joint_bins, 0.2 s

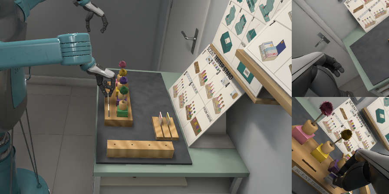R joints 113 8 -113 113 52 -92 114, 489 -30 84, 18 -18 -97, 98 -9 20, 0, tips 15 41 124, 16 54 125, 6 45 63. L joints 106 87 -74 131 76 -85 53, 423 372 213, -1 0 -100, -99 -17 1, 50, tips 15 -14 124, 24 -79 125, 6 -79 125. Torso joints 269. Base. Camera 438 -1062 715, 17 84 -52, 98 -12 13

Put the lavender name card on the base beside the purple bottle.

127 131 128 129 127 131 128 1 128 128 128 128 128 128 128 128 128 128 128 128 128 128 128 128 132 128 128 128 128 128 128 128 128 128 128 128 128 128
